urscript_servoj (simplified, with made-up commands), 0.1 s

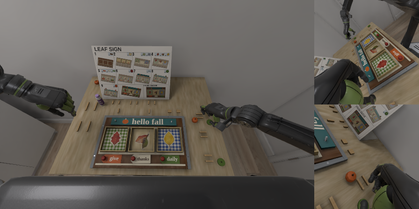R joints 19 74 -48 125 42 -42 30, 381 -262 844, 1 1 -100, 89 45 2, 26, tips 16 19 106, 16 76 107, 6 44 74, -10 40 66, -22 39 60. L joints 68 91 -70 111 125 -77 -76, 322 354 998, 0 0 -100, 1 100 0, 18, tips 15 -23 124, 15 -70 125, 6 -43 74, -10 -40 66, -21 -39 60. Torso joints 448. Base. Head 0 56. Camera 92 0 1405, 56 0 -83, 0 -100 0
right: servoj([0.3297, 1.2917, -0.8383, 2.1732, 0.7355, -0.7302, 0.5320])
right: rq_move(186)
right: set_thumb([0.016, 0.019, 0.106])
right: set_index([0.016, 0.076, 0.107])
right: set_middle([0.006, 0.044, 0.074])
right: set_ring([-0.010, 0.040, 0.066])
right: set_little([-0.022, 0.039, 0.060])
left: servoj([1.1817, 1.5882, -1.2288, 1.9287, 2.1826, -1.3352, -1.3281])
left: rq_move(207)
left: set_thumb([0.015, -0.023, 0.124])
left: set_index([0.015, -0.070, 0.125])
left: set_middle([0.006, -0.043, 0.074])
left: set_ring([-0.010, -0.040, 0.066])
left: set_little([-0.021, -0.039, 0.060])
set_torso([0.448])
set_base([0.000, 0.000, 0.0000])
set_head([-0.0001, 0.9759])

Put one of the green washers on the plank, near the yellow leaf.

right: servoj([0.3185, 1.3477, -0.8620, 2.1015, 0.8319, -0.6025, 0.4073])
right: set_thumb([0.016, 0.018, 0.106])
right: set_little([-0.021, 0.039, 0.060])
left: set_thumb([0.015, -0.024, 0.124])
left: set_index([0.015, -0.069, 0.125])
left: set_middle([0.006, -0.043, 0.073])
left: set_little([-0.021, -0.040, 0.059])
set_base([0.000, 0.000, -0.0001])
set_head([0.0020, 0.9768])
